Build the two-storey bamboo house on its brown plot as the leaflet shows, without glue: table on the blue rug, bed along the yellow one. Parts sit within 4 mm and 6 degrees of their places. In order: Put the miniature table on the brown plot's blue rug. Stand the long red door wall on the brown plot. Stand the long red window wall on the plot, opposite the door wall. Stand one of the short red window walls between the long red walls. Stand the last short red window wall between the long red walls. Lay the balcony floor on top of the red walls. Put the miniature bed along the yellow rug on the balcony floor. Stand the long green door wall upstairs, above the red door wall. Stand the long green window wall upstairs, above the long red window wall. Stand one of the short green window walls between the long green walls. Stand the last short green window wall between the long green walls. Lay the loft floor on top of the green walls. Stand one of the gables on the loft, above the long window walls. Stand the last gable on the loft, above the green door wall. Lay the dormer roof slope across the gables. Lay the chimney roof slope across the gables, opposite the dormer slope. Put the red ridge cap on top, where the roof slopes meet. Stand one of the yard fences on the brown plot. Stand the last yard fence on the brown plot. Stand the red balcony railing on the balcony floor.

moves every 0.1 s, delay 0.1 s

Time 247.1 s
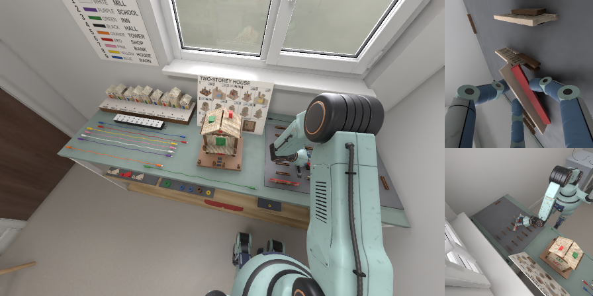C557 R615672343583554513452559564030t500478646i522513647m481508645e561558304

hold
hold
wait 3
Rm504501499
hold
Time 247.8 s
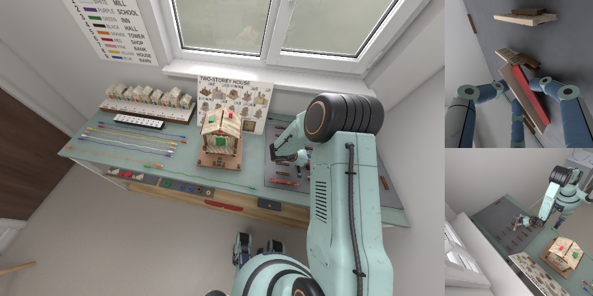C557 R615672343583554513452559564030t500478646i521513646m481508645e561558304

hold
R500496500
R500492500
R500489500
R500486500
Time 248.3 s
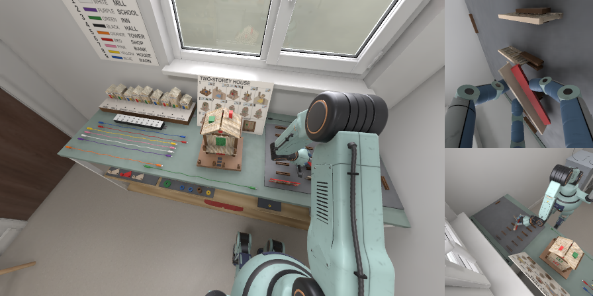C557 R615669343583554514451559564030t500478646i521513646m481508645e561555303

R500485500
R500485500
R500491500
hold
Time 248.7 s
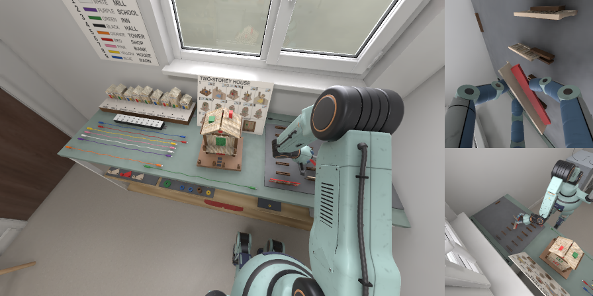C557 R615664343583554514451559564030t500478646i522513646m481508645e561550300

hold
R507498498501503507500
R513496495502506514500
R518495492503508519500
